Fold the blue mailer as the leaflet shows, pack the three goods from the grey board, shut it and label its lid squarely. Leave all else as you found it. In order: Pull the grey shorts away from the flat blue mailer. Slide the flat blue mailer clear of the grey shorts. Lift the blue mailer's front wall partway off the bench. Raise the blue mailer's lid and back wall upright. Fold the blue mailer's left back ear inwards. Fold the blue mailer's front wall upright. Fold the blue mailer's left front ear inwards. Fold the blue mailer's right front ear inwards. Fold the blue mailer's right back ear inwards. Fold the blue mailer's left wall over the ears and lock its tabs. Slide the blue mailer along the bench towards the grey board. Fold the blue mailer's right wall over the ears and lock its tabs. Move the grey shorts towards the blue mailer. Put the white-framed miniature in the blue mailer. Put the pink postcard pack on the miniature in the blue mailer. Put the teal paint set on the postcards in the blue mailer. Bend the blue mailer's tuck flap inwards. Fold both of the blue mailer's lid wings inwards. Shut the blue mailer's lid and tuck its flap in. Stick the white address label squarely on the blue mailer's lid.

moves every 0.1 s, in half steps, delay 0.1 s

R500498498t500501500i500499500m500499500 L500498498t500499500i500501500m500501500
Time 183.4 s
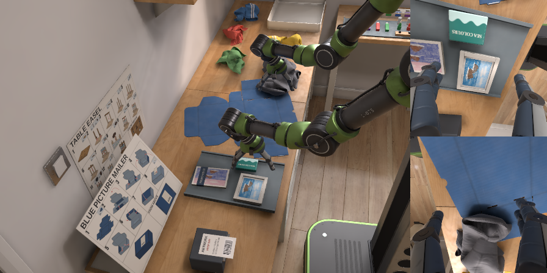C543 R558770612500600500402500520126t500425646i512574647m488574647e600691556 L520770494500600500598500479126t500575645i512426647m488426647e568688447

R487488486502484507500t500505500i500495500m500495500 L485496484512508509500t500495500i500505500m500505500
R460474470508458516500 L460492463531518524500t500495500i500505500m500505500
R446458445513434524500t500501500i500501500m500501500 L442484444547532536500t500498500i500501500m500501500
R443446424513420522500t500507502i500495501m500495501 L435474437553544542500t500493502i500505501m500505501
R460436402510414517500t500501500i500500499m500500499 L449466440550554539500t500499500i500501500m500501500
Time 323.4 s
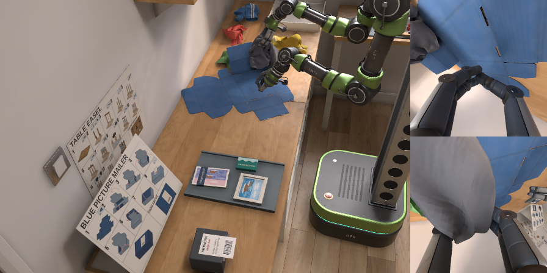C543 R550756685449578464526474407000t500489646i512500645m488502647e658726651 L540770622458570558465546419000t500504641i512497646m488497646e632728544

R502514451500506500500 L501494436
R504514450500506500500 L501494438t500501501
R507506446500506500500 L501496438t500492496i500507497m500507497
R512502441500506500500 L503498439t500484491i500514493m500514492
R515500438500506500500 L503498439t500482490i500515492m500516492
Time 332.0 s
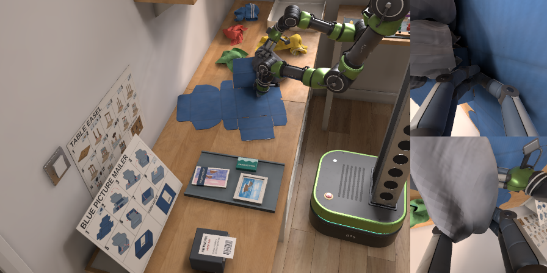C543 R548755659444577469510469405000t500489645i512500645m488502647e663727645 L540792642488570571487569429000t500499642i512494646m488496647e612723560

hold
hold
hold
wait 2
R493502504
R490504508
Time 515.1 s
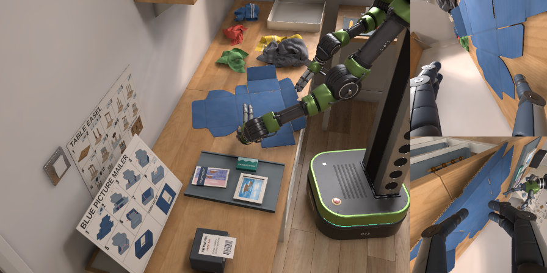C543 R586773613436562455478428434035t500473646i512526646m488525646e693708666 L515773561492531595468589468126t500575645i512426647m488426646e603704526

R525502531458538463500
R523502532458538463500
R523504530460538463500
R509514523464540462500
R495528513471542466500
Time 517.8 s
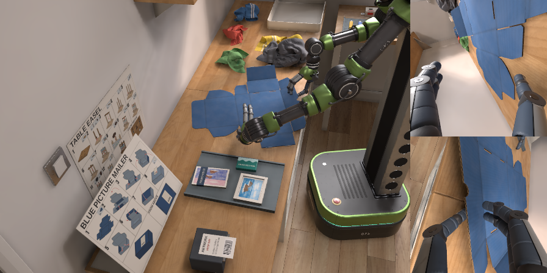C543 R581787620435566463430429497023t500476645i512515646m488515646e688713648 L515773561492531595468589468126t500575645i512426647m488426646e603704526

Ri500495500m500495500
Ri500495500m500495500
Ri500495500m500495500
Ri500495500m500495500
Rt500502500i500499500m500499500
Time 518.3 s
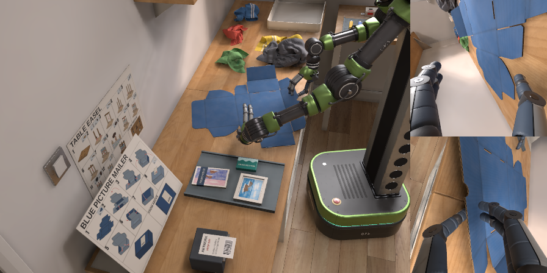C543 R581787620435566463430429497015t500476645i512507647m488508647e688713648 L515773561492531595468589468126t500575645i512426647m488426646e603704526

Rt500508498i500496498m500496498
Rt500505500i500499500m500498500
Rt500502499i500497499m500498499
Rt500506498i500494498m500494498
Rt500513495i500489495m500489495
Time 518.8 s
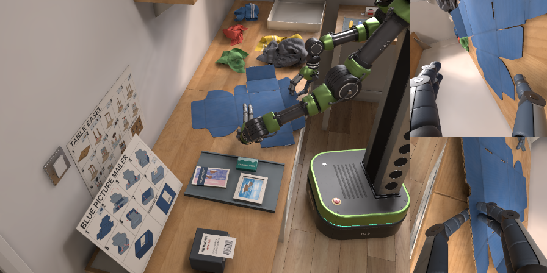C543 R581787621435566463430429497007t500480645i512504646m488504646e688713648 L515773561492531595468589468126t500575645i512426647m488426646e603704526

Rt500513495i500489495m500489495
Ri500492497
Rm500490496
hold
hold
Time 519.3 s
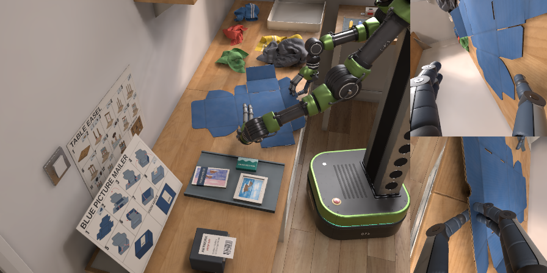C543 R581787620434566463430429497000t500483644i512498644m488502645e688713648 L515773561492531595468589468126t500575645i512426647m488426646e603704526

Rm500490495
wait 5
R503498505
R503494511
R504476516
R501448515
R497424512
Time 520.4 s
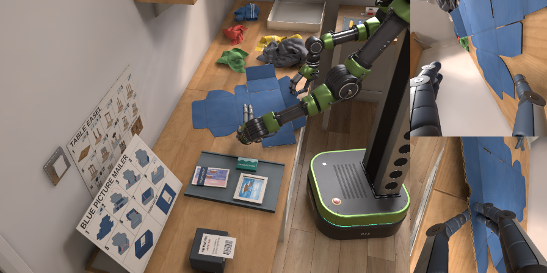C543 R582785622435566463430429497000t500483644i512498644m488501645e689712647 L515773561492531595468589468126t500575645i512426647m488426646e603704526

R494408507
R493402502
R492400500
R492416500
R496446499t500511496i500492495m500490495
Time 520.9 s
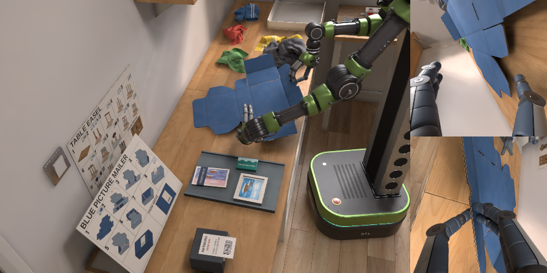C543 R580767623435566463430429498000t500484643i512498645m488501645e690712646 L515773561492531595468589468126t500575645i512426647m488426646e603704526

hold
R502492500
hold
hold
hold
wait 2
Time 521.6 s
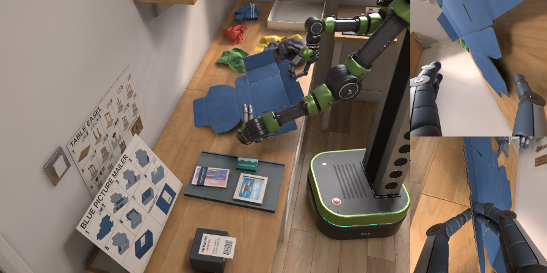C543 R579762623435566463430429498000t500484643i512499644m488500645e690712646 L515773561492531595468589468126t500575645i512426647m488426646e603704526

R501498502
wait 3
L510504525500496500500
L516508551500494500500
L519512573500494500500
L513508580
L507504578
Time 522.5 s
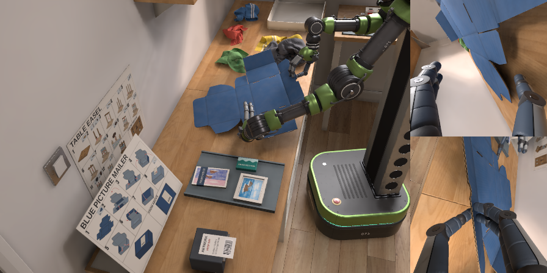C543 R579762623435566463430429498000t500484643i512499644m488500645e690712646 L517774567489531594469589467126t500575645i512426647m488426646e607707529

R502502500 L502502575500498500500
R502514499 L499498564
R504530499 L498496551
R506552499 L498494533
R510568500
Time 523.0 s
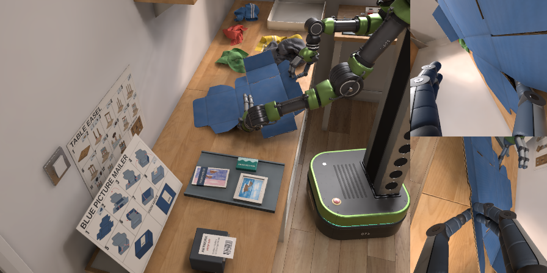C543 R579764623435566463430429498000t500484643i512499644m488500645e690712646 L517775581488531594470589467126t500575645i512426647m488426646e609708534

R510580500 L501494506
R510584500 L501494504
R508586500 L503494505
R508580500 Lt500498501
R506558499 L503496503
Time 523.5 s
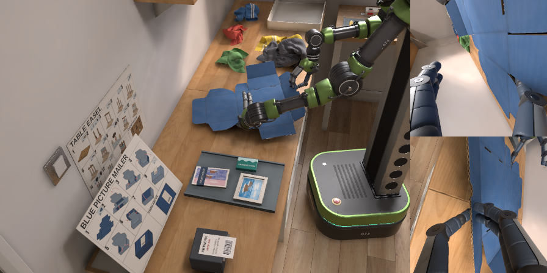C543 R581779623435566462430429498000t500484643i512499644m488500645e690712646 L517774583488531594469589467126t500577645i512426647m488426646e609708535

Lt500497502
hold
hold
Lt500497501
hold
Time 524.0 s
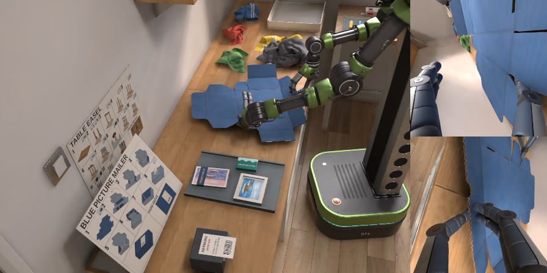C543 R582786624434566463430429497000t500483644i512498644m488500645e689712646 L517774583488531594469589467126t500576645i512426647m488426646e609708535

L504498499504500501500
L505500495511500507500
L507502489516500510500
L507504487519500513500
L508504485521500514500
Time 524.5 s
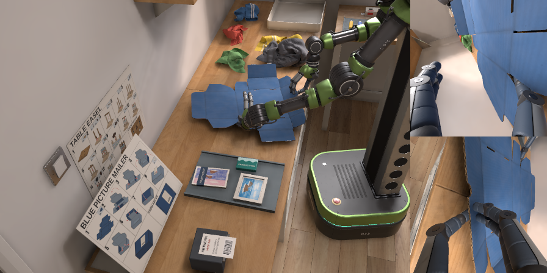C543 R582787624434566463430429497000t500483644i512498644m488500645e689712646 L517774583488527596467590470126t500575646i512426647m488426646e609708535

L507502487519500513500
L505502489517498513500
L500502492512498509500
L497502495508496508500
L495500497506496508500
